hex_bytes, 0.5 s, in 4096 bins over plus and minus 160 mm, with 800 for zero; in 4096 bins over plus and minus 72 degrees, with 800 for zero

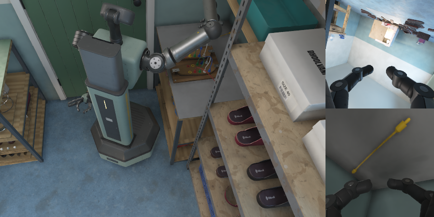R 418 1213 1480, 31 91 28, -91 21 36, 22, tips 0 -21 129, 23 103 129, 0 19 131, -23 103 129. L -544 1682 1043, -25 7 -97, 93 30 -22, 21, tips 0 20 145, 23 -101 130, 0 -19 147, -23 -102 129. Base. Camera 2089, 4 84 54, 100 -4 0

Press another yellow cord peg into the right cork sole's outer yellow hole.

5E744DB5983A821BFED2A800800800800800800800800800800800800800800800800800800D59800800800800800800800800800800800800800800800
